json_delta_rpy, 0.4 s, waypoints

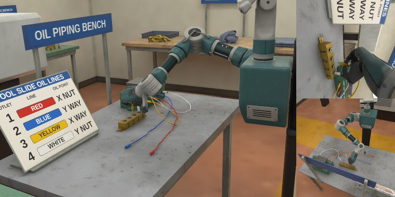R 634 -61 100, 25 -70 -66, 96 28 6, 1, tips 18 34 106, 19 57 108, 7 45 65, -10 42 58, -21 41 53. Base. Camera -113 1278 619, 42 -85 -31, -90 -43 -5

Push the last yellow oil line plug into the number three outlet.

{"arm": {"position": {"x": 20.3, "y": -46.1, "z": -18.2}, "rotation": {"roll": -13.2, "pitch": -3.2, "yaw": 3.5}, "grip": 0.00, "thumb": {"thumb_x": 0.7, "thumb_y": 3.2, "thumb_z": -1.2}, "index": {"index_x": 0.0, "index_y": -2.9, "index_z": -1.7}, "middle": {"middle_x": 0.0, "middle_y": 0.0, "middle_z": 0.1}, "ring": {"ring_x": -0.1, "ring_y": -0.1, "ring_z": 0.0}, "little": {"little_x": 0.0, "little_y": -1.0, "little_z": 1.0}}}
